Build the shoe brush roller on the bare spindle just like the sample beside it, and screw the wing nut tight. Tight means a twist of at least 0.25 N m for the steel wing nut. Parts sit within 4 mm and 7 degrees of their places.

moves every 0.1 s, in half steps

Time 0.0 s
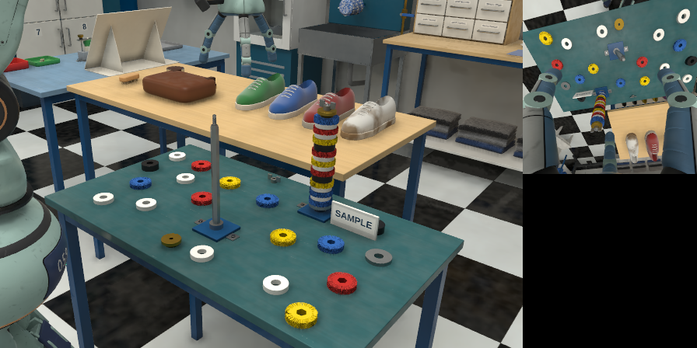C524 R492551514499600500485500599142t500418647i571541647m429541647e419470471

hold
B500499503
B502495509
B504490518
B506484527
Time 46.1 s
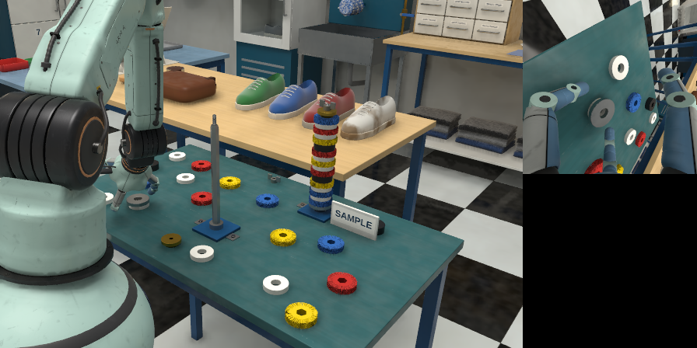C524 R420636537463574555525450583114t500457647i571541647m440534647e448503490

hold
Rt500497500
Rt500517500
Rt500513502
Rt500513501
Rt500515499
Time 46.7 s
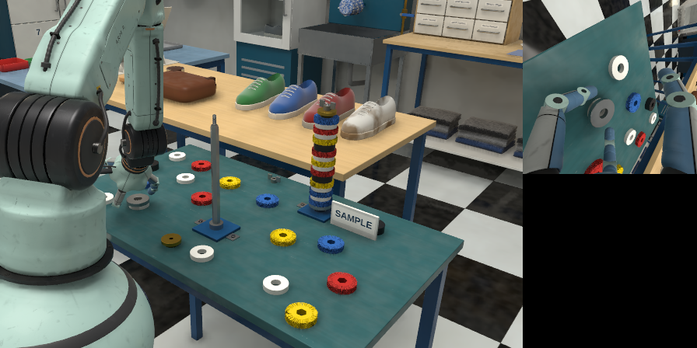C524 R420636537463574555525450583104t500472649i571541647m440534647e448503490

Rt500514498
hold
Rt500504499
hold
hold
R505508509
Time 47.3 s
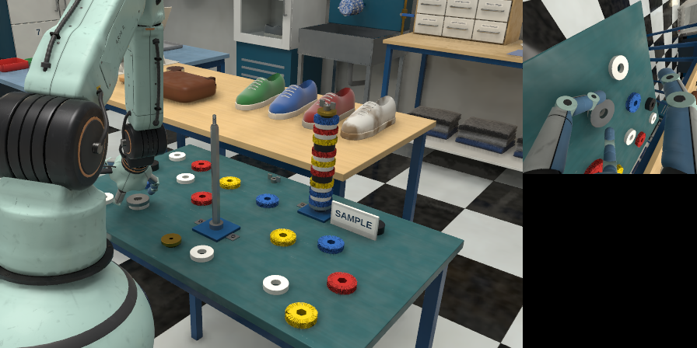C524 R420636537463574555525450583095t500484647i571541647m440534647e448503490

R508516516
R507524516
R504526506
R502516501
R500506500
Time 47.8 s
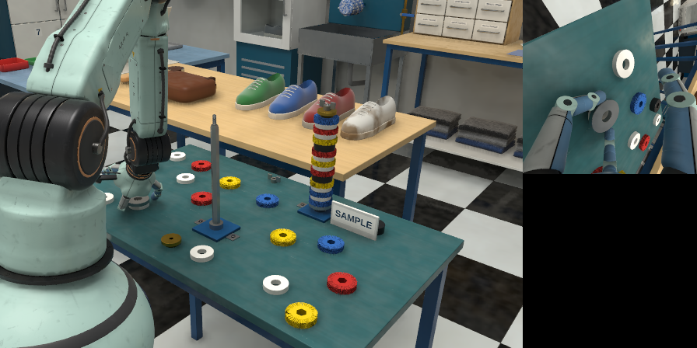C524 R421641540463574555525450583095t500485647i571541647m440534647e449508493

hold
hold
Rm507497500
Rm513493501
Rm513493501
Rm511494500
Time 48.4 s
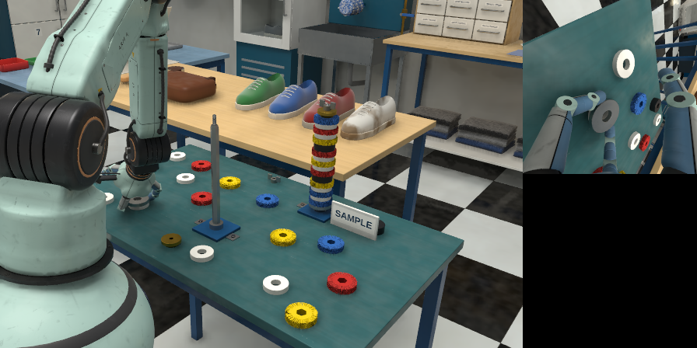C524 R421642540463574555525450583088t500484647i571541647m449529648e449508493

Rm512493499
Rm514491499
Rt500502500m515490499
Rt500504499m515490499
Rt500507498m515489499
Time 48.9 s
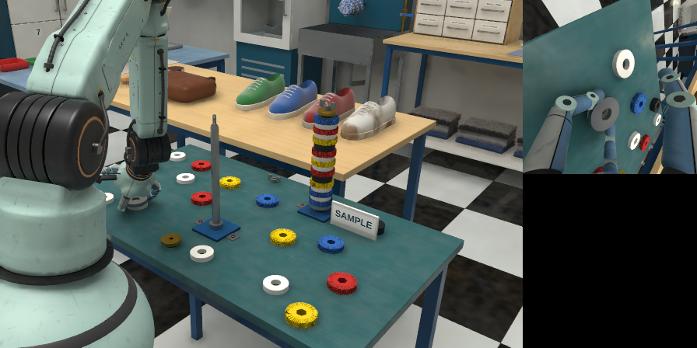C524 R421641540463574555525450583087t500482648i571541647m454527647e449508493

Rt500509497
hold
hold
R500486500
R503466497
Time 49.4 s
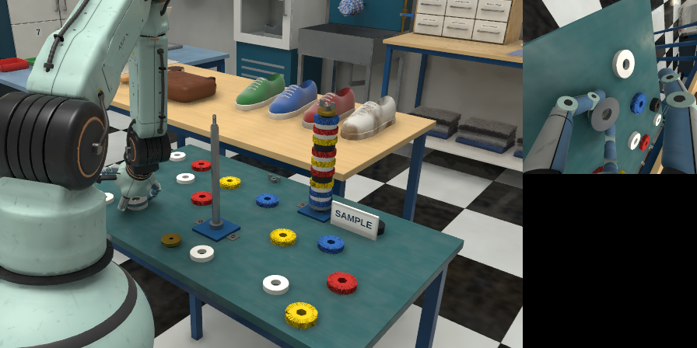C524 R421641540463575555525450583086t500483648i571541647m454527647e449507492

R512436492
R521414485
R531402476500498500500
R540402471
R548404468500498500500
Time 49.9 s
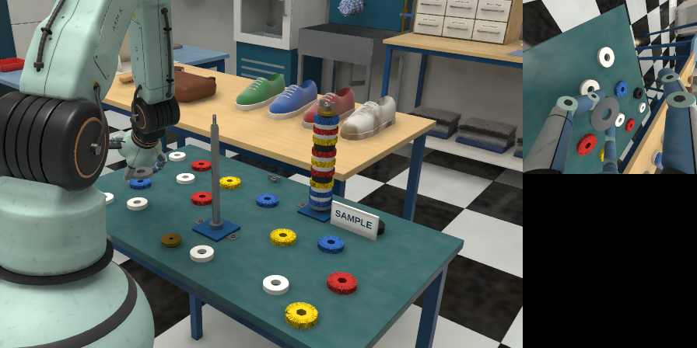C524 R427621536462574555524450583086t500483648i571541647m454527647e451488475

R551408465
R554408464501496498500
R557412461
R560414460500496500500
R560416460
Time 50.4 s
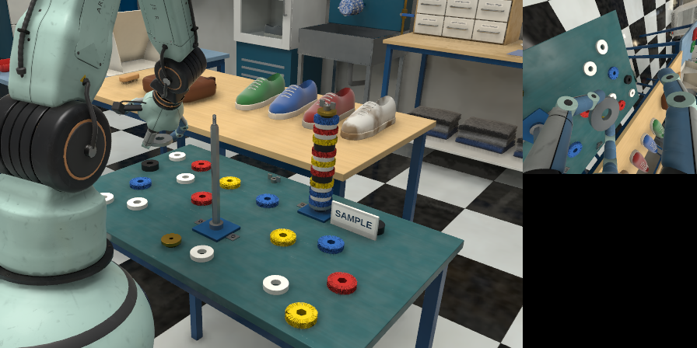C524 R443594525461574555522449584086t500483648i571541647m454527647e452472449

R562418459500494500500
R566418456498494499500
R570424455498494499500
R573434454
R583454450
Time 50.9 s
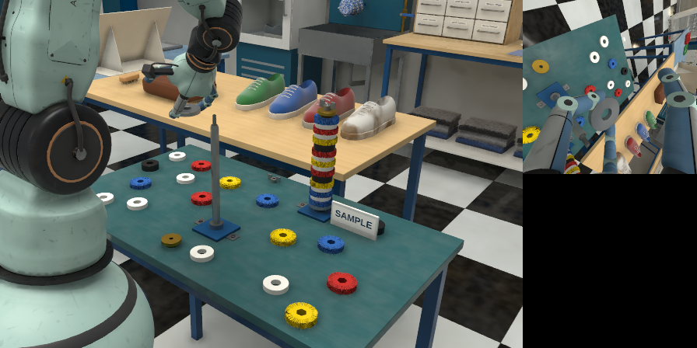C524 R461573513459574553518449584086t500483648i571541647m454527647e446466431

R589476446
R581498449
R568510456498498499500
R544514471
R527510483
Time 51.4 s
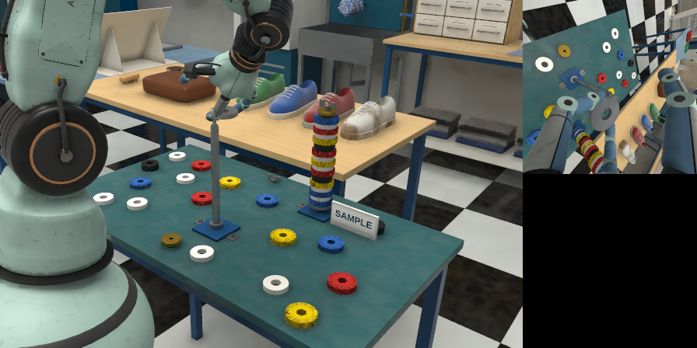C524 R480572501458574552517450585086t500483648i571541647m454527647e452467432

R513506490
R506504496
R503502499
hold
hold
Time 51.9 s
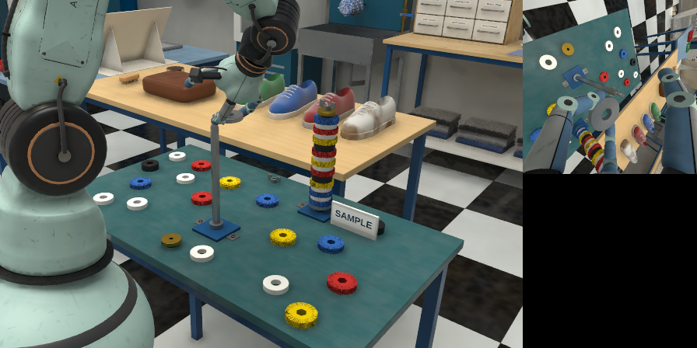C524 R482573499459575552517450585086t500483648i571541647m454527647e453467432

R491498511
R482496527498502499500
R470496546497502501500
R461498558497502501500
R470514546498502499500
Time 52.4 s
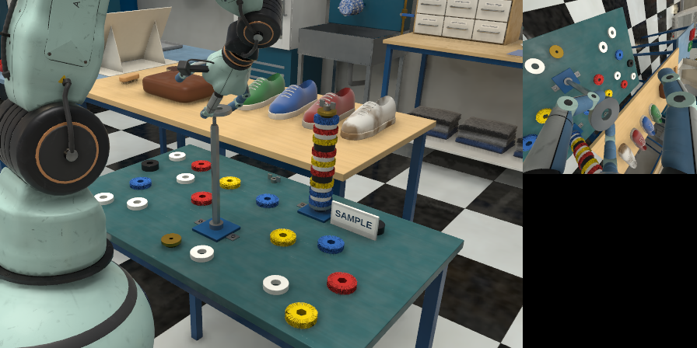C524 R475573510459576551518452586086t500483648i571541647m454527647e452467434

R483532525498502499500
R494542508
R499542502
R500536500
R498532499
